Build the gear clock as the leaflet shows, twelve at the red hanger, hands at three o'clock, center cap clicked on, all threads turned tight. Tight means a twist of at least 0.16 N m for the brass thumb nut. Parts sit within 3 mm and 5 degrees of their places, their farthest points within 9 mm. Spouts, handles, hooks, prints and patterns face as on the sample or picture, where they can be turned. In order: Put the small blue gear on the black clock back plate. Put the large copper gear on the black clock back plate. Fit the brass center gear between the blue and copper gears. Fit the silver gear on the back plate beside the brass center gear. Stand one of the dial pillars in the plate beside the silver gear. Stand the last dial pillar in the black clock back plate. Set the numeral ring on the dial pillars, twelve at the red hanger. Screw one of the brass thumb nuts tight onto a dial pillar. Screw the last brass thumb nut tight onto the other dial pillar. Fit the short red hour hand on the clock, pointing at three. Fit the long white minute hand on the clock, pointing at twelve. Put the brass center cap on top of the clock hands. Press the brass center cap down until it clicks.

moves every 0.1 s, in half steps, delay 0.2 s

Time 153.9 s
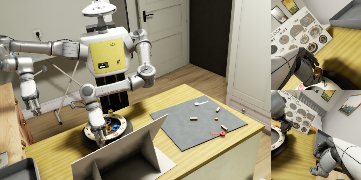C529 R364639477501600500527500404038t514523634i526578635m507578636r489543571e295576561 L435676456500600501457500590030t515473634i526427635m507426635r489456571e497634531

L515498510t500497500
L529500514
L534500512t501496500
L520500523
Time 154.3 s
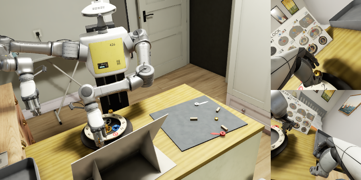C529 R364639477501600500527500404038t514523634i526578635m507578636r489543571e295576561 L436675455500600500457500590033t514476635i526427635m507426635r489456571e498634531

L497500537t501495499
L478502527t500499499
L467500504t500501500
L463500488e457480492
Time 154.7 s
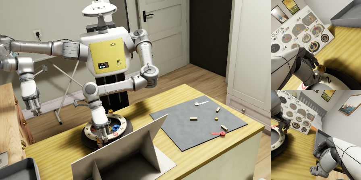C529 R364639477501600500527500404038t514523634i526578635m507578636r489543571e295576561 L437675460500600500457500590029t515471634i526425635m507426635r489456571e501636532

L470502483e462476492
L492502476e476482495
L514500471
L526500488
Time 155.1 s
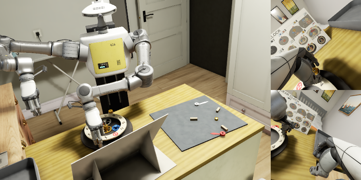C529 R364639477501600500527500404038t514523634i526578635m507578636r489543571e295577561 L431675456500600501457500590030t515472634i526427635m507426635r489456571e494633530

L529500510
L531500513
L533500510
L517500524t501496499
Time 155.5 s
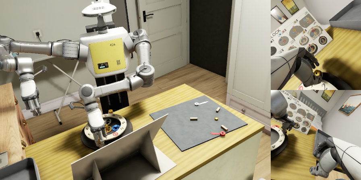C529 R364639477501600500527500404038t514523634i526578635m507578636r489543571e295577561 L436675455500600500457500590033t514476635i526427635m507426635r489456571e499633531

L497502537t501495499
L479502525t500498500
L469500505
L462500490t500501500
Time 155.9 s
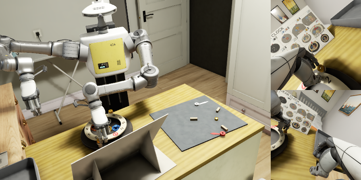C529 R364639477501600500527500404038t514523634i526578635m507578636r489543571e295577561 L437675460500600500457500590029t515471634i526425635m507426635r489456571e501635532

L469500482t500501500
L490500475e476478495
L514500471
L529500487
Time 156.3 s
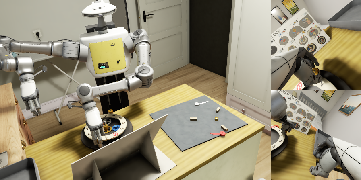C529 R364639477501600500527500404038t514523634i526578635m507578636r489543571e295577561 L431675456500600501457499590030t515472634i526427635m507426635r489456571e494633531

L529500510
L531500513
L532500512
L515502523t501496499
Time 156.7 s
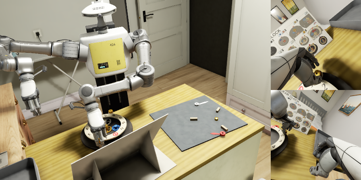C529 R364639477501600500527500404038t514523634i526578635m507578636r489543571e295577561 L436675455500600500457500590033t514476635i526427635m507426635r489456571e499633531

L497502537t501496499
L479502525t500498500
L470500503t500500501
L462500490
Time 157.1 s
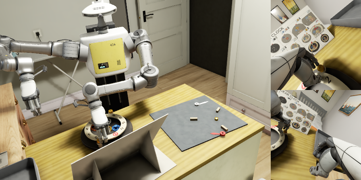C529 R364639477501600500527500404038t514523634i526578635m507578636r489543571e295577561 L437675460500600500457500590030t515471634i526425635m507426635r489456571e501636532

L470500485t500501500
L490500475e476478495
L515500470
L527500487
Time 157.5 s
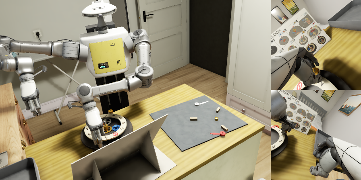C529 R364639477501600500527500404038t514523634i526578635m507578636r489543571e295577561 L431675456500600501457499590030t515472634i526427635m507425635r489456571e494633531

L528500512
L530500515
L533500510t501497500
L516500521
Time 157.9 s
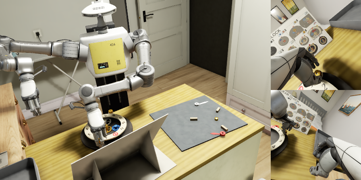C529 R364639477501600500527500404038t514523634i526578635m507578636r489543571e295577561 L436675455500600500457500590033t514475634i526427635m507426635r489456571e499634531

L497502537t501496499
L478502527
L469500505t500500499
L465500489t500501500
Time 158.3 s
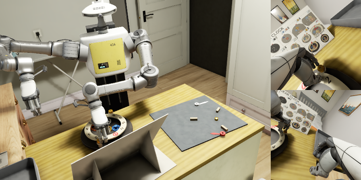C529 R364639477501600500527500404038t514523634i526578635m507578636r489543571e295577561 L437675460500600500457500590029t515471634i526425635m507426635r489456571e501636532

L470500483t500501501
L490500475e474478494
L514500471
L527500487
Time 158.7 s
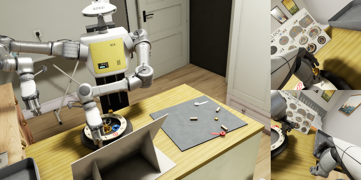C529 R364639477501600500527500404038t514523634i526578635m507578636r489543571e295577561 L431675456500600501457499590030t515472634i526427635m507426635r489456571e494633531

L527500509
L530500515
L532502512
L518502522t501496499
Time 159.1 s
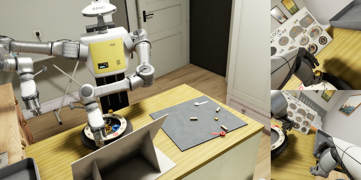C529 R364639477501600500527500404038t514523634i526578635m507578636r489543571e295577561 L436675455500600500457500590033t514475635i526427635m507426635r489456571e498633531

L498502535t501496499
L478500527
L469500505t500501500
L462500490
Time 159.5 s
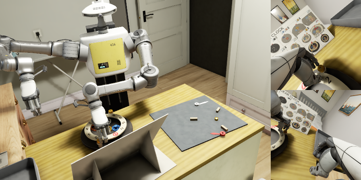C529 R364639477501600500527500404038t514523634i526578635m507578636r489543571e295577561 L437675460500600500457500590030t515471634i526425635m507426635r489456571e501636532

L469500482e459478493
L490500475
L514500471
L526500488
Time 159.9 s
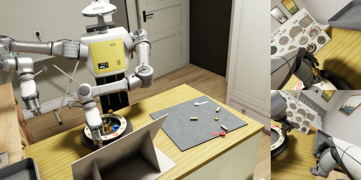C529 R364639477501600500527500404038t514523634i526578635m507578636r489543571e295577561 L431675456500600501457500590030t515472634i526427635m507426635r489456571e494633530

L529500510
L531500513t500498500
L532500512
L517502524t501496499
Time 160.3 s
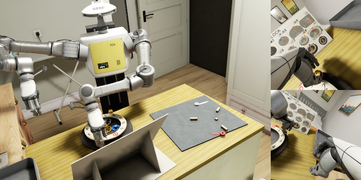C529 R364639477501600500527500404038t514523634i526578635m507578636r489543571e295577561 L436675455500600500457500590033t514476634i526427635m507426635r489456571e498634531

L497502537t501496499
L479502525t500499500
L469500505e468484493
L463500488
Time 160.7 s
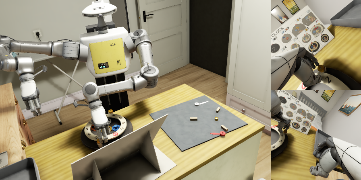C529 R364639477501600500527500404038t514523634i526578635m507578636r489543571e295577561 L437675460500600500457500590030t515471634i526425635m507426635r489456571e501636532

L469500482
L490500475
L514500471
L526500488
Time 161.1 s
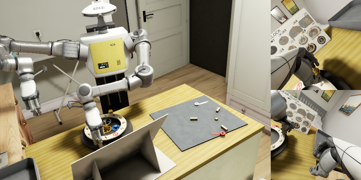C529 R364639477501600500527500404038t514523634i526578635m507578636r489543571e295577561 L431675456500600501457500590030t515472634i526427635m507425635r489456571e494633530

L529500510
L533500514
L533502510
L507504508
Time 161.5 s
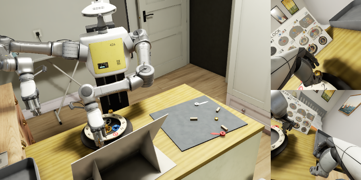C529 R364639477501600500527500404038t514523634i526578635m507578636r489543571e295577561 L436675455500600500457500590033t514475635i526427635m507426635r489456571e498634531

L481506511t501496499
L477504511t501496499
Lt500498499
Lt500501500
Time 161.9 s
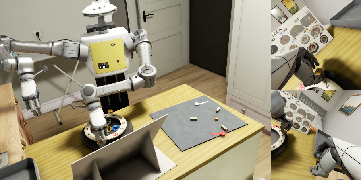C529 R364639477501600500527500404038t514523634i526578635m507578636r489543571e295577561 L435676457500600500457500590029t515472634i526427635m507426635r489456571e498635531

hold
hold
hold
L501500503498486499500
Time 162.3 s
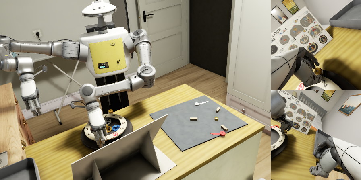C529 R364639477501600500527500404038t514523634i526578635m507578636r489543571e295577561 L435676457500600500457500590030t515472634i526427635m507426635r489456571e498635531

L501500503498472499500
L499500502499466502500e460486496
L500500500500468500500e462476495
L502500501498480499500
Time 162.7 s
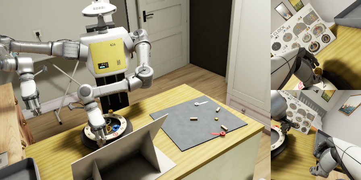C529 R364639477501600500527500404038t514523634i526578635m507578636r489543571e295577561 L435676457500600500443500582030t515472634i526427635m507426635r489456571e493634531

hold
hold
L503500504500500500500
Lt500499500i500501500m500501500
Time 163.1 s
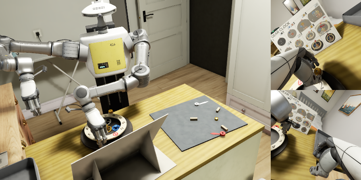C529 R364639477501600500527500404038t514523634i526578635m507578636r489543571e295577561 L435676457500600499436501577030t515472634i526427635m507426635r489456571e490633531

L501500503t501496500i500504500m500504500
Lm500504500
Li500504500m500504500
Lt500497500i500504500m500504500
Lt500502500i500504500m500504500
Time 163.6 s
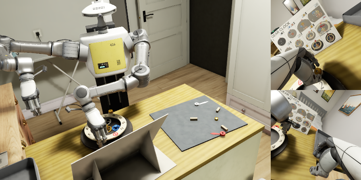C529 R364639477501600500527500404038t514523634i526578635m507578636r489543571e295577561 L435676457500600499436501577023t515469634i526430635m507430635r489456571e490633530

Li500504500m500504500
Li500504500m500499500
Li500505500m500499500
Li500503500
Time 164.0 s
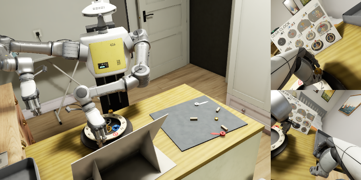C529 R364639477501600500527500404038t514523634i526578635m507578636r489543571e295577561 L435676457500600499436501577021t515471634i526435635m507433635r489456571e490633530

Lt501488498i499505498m500507498r500500499
Lt502476493i497511496m500513495r500500497
Lt503472490i497513494m499514494
Lt502479493i498511496m499511496r500500497
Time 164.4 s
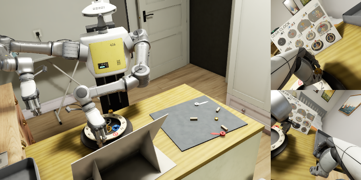C529 R364639477501600500527500404038t514523634i526578635m507578636r489543571e295577561 L435676457500600499436501577016t516468634i526437635m507434635r489456570e490633530

L501500503500504500500t502479493i498512495m499512495r500500497
L501500503500526500500t501479493i498512496r500500497
L501500503500552500500t501479493r500499497
L503500504500564500500t501478493r500499497
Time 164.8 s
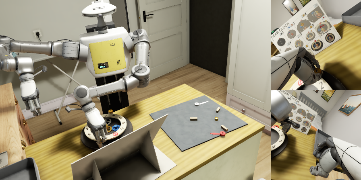C529 R364639477501600500527500404038t514523634i526578635m507578636r489543571e295577561 L435676457500600499442501581015t516467634i526437635m506435635r489456566e493633530

L503500504500566500500t502477492m500512495r500499497
L504500502500568500500t502474491i497514495m500514494r500499497
L504500502501568503500t502470489i496516494m499515493
L504500502501568503500t503469487i496516493m499516492r500499498
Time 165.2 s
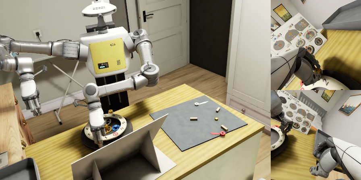C529 R364639477501600500527500404038t514523634i526578635m507578636r489543571e295577561 L434676457501600499486501599015t516467634i526437635m507435635r489455562e506633531

L504500502500566500500t503469487r500499499
L504500502500566500500t502469488r500499499
L504500502499568502500t502469488m500515493
L504500500499568502500t502469487
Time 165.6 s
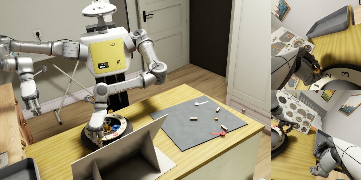C529 R364639477501600500527500404038t514523634i526578635m507578636r489543571e295577561 L434676457501600500533500594015t516467634i525437635m506435635r489454561e516631533

L504500500500566500500t502469487
L503500499500550500500t502469487i497518493
L501500503502534501500t502469487
L500500504502526501500t502469487i497520492m499511494
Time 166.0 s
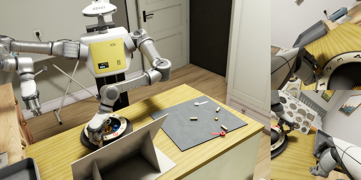C529 R364639477501600500527500404038t514523634i526578635m507578636r489543571e295577561 L435676456501600499570500571015t516467634i525435636m507438634r489453560e519627533

L500500504500524500500t502470487
L500500504500522500500t502470488
L500500504500526500500t501470488
L498500504500542500500t501470488
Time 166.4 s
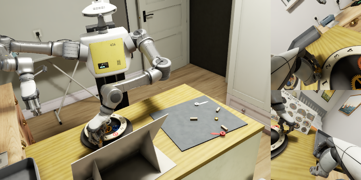C529 R364639477501600500527500404038t514523634i526578635m507578636r489543571e295577561 L435676456500600499581500559014t516466633i527435636m506438634r489453560e519626532

L498500504500558500500t501470488
L498498504500566500500t501470488m500510495
L497498505501566498500t501470488i495521491
L498498508501558498500t501469487i494525490m500508496
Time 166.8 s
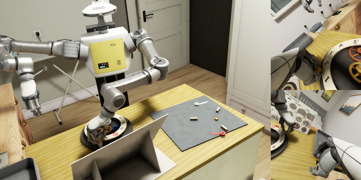C529 R364639476501600500527500404038t514523634i526578635m507578636r489543571e295577561 L435676456500600499597500526012t516466633i527434636m506441633r489453560e513625531

L500498509500544500500t501469487m500505498
L500498509500526500500t501469487m501503499
Lt501468487i499527489m501500501
Lt501469487i500528488
